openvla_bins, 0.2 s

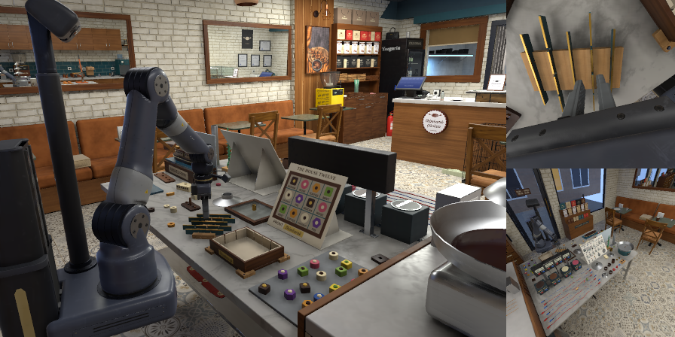R -170 162 1288, 3 96 27, 11 26 -96, 20. Base. Camera 561, -3 -96 -26

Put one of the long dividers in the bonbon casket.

128 131 127 129 153 135 47 128 128 128
